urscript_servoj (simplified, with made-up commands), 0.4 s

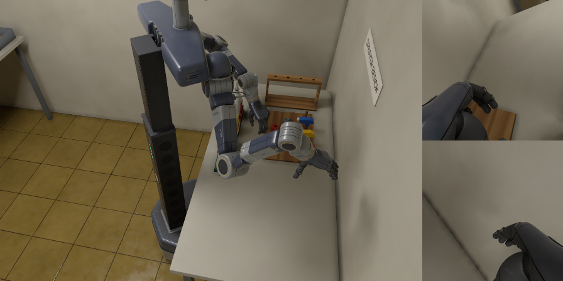R joints 98 53 -25 93 57 -108 -28, 262 -602 411, 0 0 -100, 97 -25 0, 96, tips 15 -12 123, 21 106 124, 4 106 125, -13 107 122, -28 104 102. L joints 20 53 -104 96 48 -46 7, 331 -102 171, 0 0 -100, -20 98 0, 49, tips 15 -15 124, 24 -79 125, 6 -79 125, -10 -40 66, -22 -39 59. Torso joints 700. Base. Camera -326 -1173 1331, 26 66 -71, 92 -39 -3
right: servoj([1.7133, 0.9171, -0.4430, 1.6241, 0.9876, -1.8837, -0.4957])
right: rq_move(0)
right: set_thumb([0.015, -0.012, 0.123])
right: set_index([0.021, 0.106, 0.124])
right: set_middle([0.004, 0.106, 0.125])
right: set_ring([-0.013, 0.107, 0.122])
right: set_little([-0.028, 0.104, 0.102])
left: servoj([0.3513, 0.9330, -1.8165, 1.6767, 0.8341, -0.7979, 0.1193])
left: rq_move(124)
left: set_thumb([0.015, -0.015, 0.124])
left: set_index([0.024, -0.079, 0.125])
left: set_middle([0.006, -0.079, 0.125])
left: set_ring([-0.010, -0.040, 0.066])
left: set_little([-0.022, -0.039, 0.059])
set_torso([0.700])
set_base([0.000, 0.000, 0.0000])

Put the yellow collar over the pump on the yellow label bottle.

right: servoj([1.7138, 0.9165, -0.4429, 1.6235, 0.9876, -1.8834, -0.4967])
left: servoj([0.3348, 0.8934, -1.8043, 1.3941, 0.9140, -0.6343, 0.0005])
left: rq_move(123)
left: set_thumb([0.015, -0.014, 0.124])
left: set_middle([0.006, -0.078, 0.125])
left: set_little([-0.021, -0.039, 0.059])
